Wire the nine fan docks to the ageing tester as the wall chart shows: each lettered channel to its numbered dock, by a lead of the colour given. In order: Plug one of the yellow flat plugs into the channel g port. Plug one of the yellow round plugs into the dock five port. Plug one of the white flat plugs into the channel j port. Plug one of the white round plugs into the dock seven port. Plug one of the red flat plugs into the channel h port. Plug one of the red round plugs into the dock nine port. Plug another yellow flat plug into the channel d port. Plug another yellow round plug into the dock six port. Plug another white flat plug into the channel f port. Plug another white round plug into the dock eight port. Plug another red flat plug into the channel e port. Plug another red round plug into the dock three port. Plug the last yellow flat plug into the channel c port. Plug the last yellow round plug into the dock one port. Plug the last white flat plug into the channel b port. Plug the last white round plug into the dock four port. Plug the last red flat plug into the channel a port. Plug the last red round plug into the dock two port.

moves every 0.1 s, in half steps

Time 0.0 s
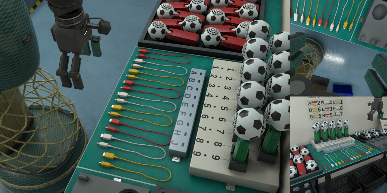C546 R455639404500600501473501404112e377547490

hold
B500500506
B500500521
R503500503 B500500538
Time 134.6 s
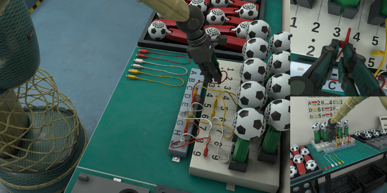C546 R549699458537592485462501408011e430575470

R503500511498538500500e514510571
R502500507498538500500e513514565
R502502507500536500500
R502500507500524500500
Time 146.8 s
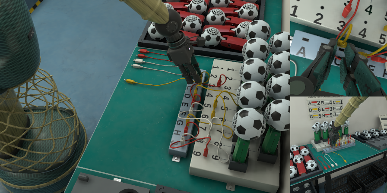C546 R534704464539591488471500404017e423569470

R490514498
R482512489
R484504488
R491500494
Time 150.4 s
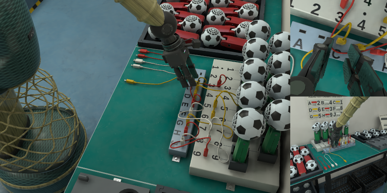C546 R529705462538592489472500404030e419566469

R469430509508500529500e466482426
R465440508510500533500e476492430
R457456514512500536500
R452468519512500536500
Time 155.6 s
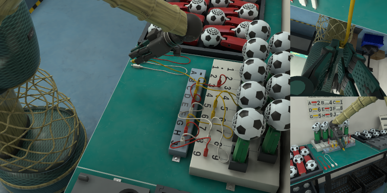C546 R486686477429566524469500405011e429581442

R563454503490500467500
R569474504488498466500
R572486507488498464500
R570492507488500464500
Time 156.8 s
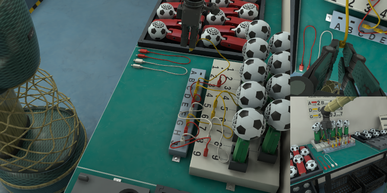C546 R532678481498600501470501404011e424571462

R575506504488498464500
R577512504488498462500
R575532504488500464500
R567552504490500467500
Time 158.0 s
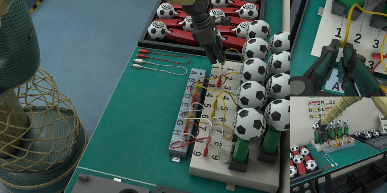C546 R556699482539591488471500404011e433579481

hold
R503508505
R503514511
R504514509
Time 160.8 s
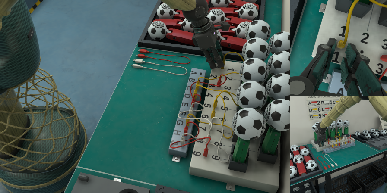C546 R557705484539591488471500404021e436583482

R489474503500500502500
R478446507501500504511
R467424510505500515500
R460416511508500527500
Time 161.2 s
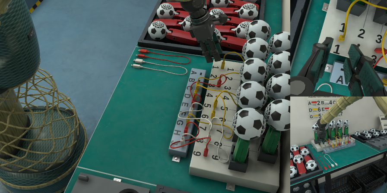C546 R553694485534593490471500404032e431577479

R451428515510500533500
R440446520512500538500
R434468525512500538500e495498462
R433488523512500538500
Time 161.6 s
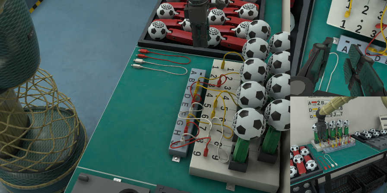C546 R542683489513599496472500404032e427573471

R433498521512500538500
R437502524512502538500
R438502526512500538500
R439504524512500538500
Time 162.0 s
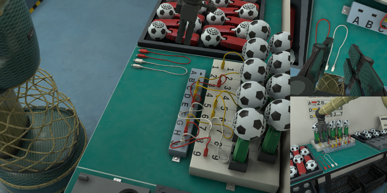C546 R528682494486599504471500404032e429575466

R439504522512500538500
R441504521512500538500
R441506523511500540500
R441508523513500540500
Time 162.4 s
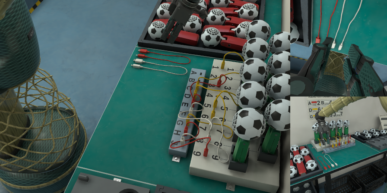C546 R513682499456589513472500404032e433579464

R441506525512500538500e522530478
R441508525512500538500e522530478
R439516522512502538500
R443528521512502538500
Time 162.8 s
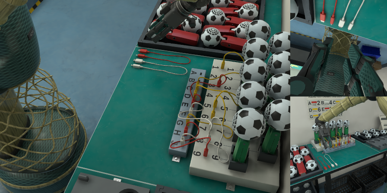C546 R501684504437575519472500404032e437585460

R450546519512500538500
R459564515512500538500
R471574509510500535500
R480574506509500529500
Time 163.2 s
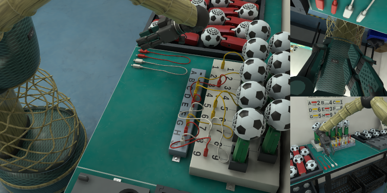C546 R490697508417550524472500404032e446598458

R485564505507500520500
R486548505503500511500
R491526502501500504500
R497508503
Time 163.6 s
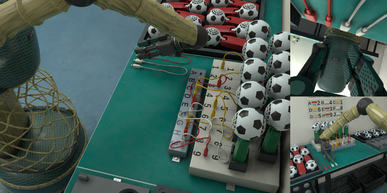C546 R488707508412540526472500404032e451608457

R500500502
hold
R500504500500500500492
R500522500
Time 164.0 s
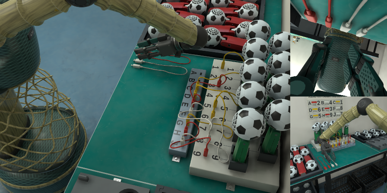C546 R488708508412541526472500404032e452608458

R498540501
R498540500
R498530500
R498516500
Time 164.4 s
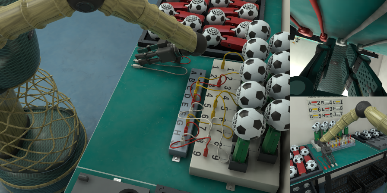C546 R487716508412540526472500404024e454613458

hold
R500502500500502500490
R500502500500502500490
R500502500500500498490
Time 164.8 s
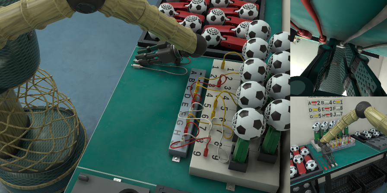C546 R487716508412540527471500404018e454613458

R499502504500500498491
R499502504500500500491
R500502502500500500491
R500502502
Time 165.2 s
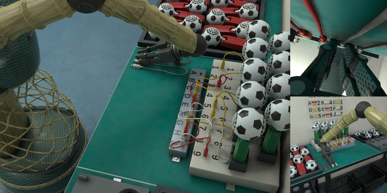C546 R487716508412540526471500404017e454613458

hold
hold
R506476499499500496500
R515446497497500489500
R518424492493500478500
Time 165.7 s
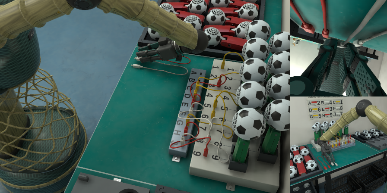C546 R488713508413542526471500404017e452609458

R520420486491500469500
R527428480490500467500e450420496
R533440475488500464500e451430497
R534456469488500464500
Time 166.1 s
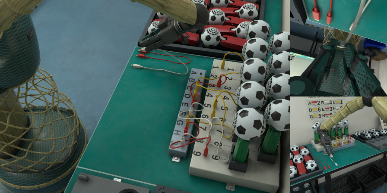C546 R494697505426563523471500404017e441591458

R535468465488500464500
R535478465490500465500
R533488465490500465500
R532492462488500464500
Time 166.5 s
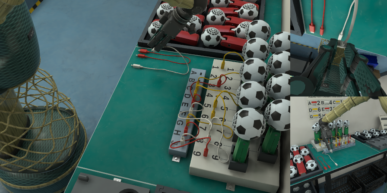C546 R502691497445582517471501404017e433581457

R531492464488498464500
R529494466488498464500
R531496466488500464500
R531498466488500462500
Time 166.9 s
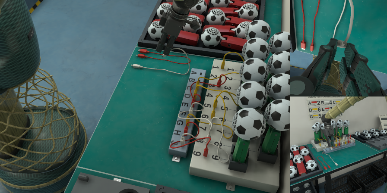C546 R510689488472596508472500404017e425573458

R531498464488500462500
R531498464488500464500
R533500465488500464500
R537502468488500464500
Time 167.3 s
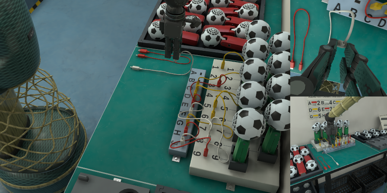C546 R516689481496600501472500404017e418566461

R539504468488500464500
R545506468488500462500
R547514468488500462500
R543532473490500467500
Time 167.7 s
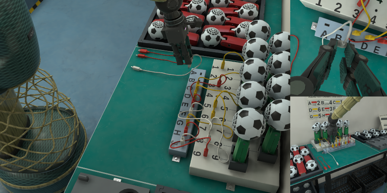C546 R527691473527596492472500404017e415563467

R537550482492500473500
R527554490494500482500
R515550495
R505528497
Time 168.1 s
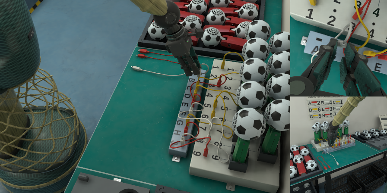C546 R533701470539591488472500404017e421567475

R500510498
R500500502
hold
hold
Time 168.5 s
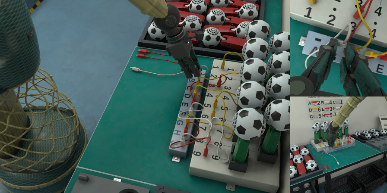C546 R533703470539591488471500404017e422568476

hold
hold
R498500500
hold
R501504504
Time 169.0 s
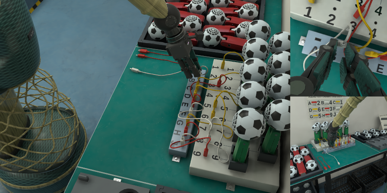C546 R533703470539591488471500404017e422568476

R503510511
R503512511
R503512505
R500510500e506506493
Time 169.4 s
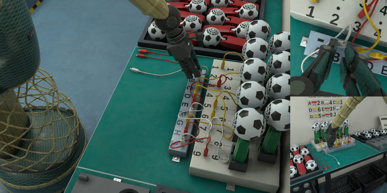C546 R534705471539591488471500404017e423569478

R498510500
R500510502
R501512504
R501514502
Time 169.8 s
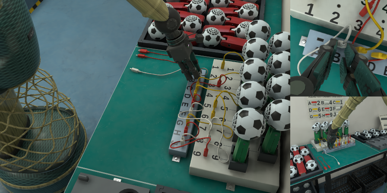C546 R534707471539591488471500404017e424570477

R500518500
R500522500
R501524502
hold
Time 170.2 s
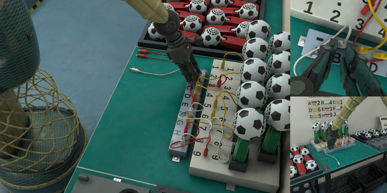C546 R534709471540591488471500404017e425571479

hold
R500510500
R500504500
R500500502
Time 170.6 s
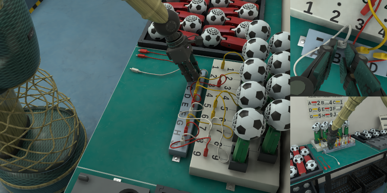C546 R534709471540591488471500404017e425571478

R500496502
R500496500
hold
hold
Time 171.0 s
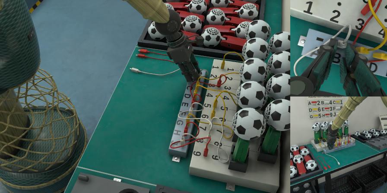C546 R534709471539591488471500404017e425571477

R498496500500500500510
hold
hold
hold
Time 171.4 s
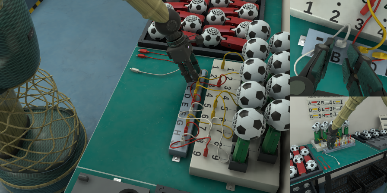C546 R534708471539591489471500404027e425571477

R497492503
R486468505500500502500
R476444507502502507505
R469432509507502520500
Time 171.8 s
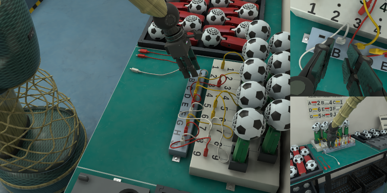C546 R531702472537592489471500404028e420567475

R468432513513502530500
R463444516514504534500
R457458518514504536500
R454474522514502536500
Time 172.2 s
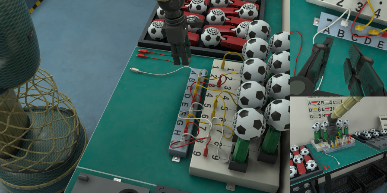C546 R524690475517598496469502405032e416564462

R454488520514502534500e509514453
R455498518514504534500
R456502520514504536500
R456502522514504536500
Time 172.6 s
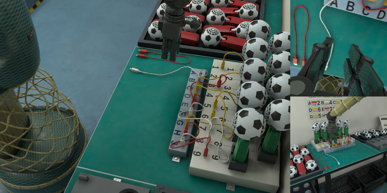C546 R513687480489599507466503406032e418567454

R458504521516504535500
R458504519516504535500
R460504519514502536500
R460504521514502536500
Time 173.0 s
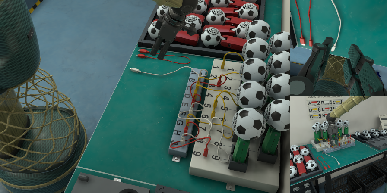C546 R505688483467593517463504407032e423573450

R460506521514504536500
R460506519514504536500
R460510519514502534500
R458516519514502534500
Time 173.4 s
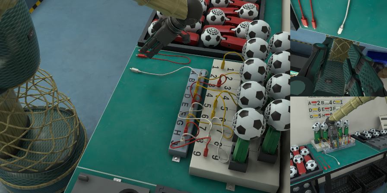C546 R495689488443577528460503409032e429580446

R460524519514504536500e535550475
R465534516514504536500
R470546515514504534500
R474554512514504534500
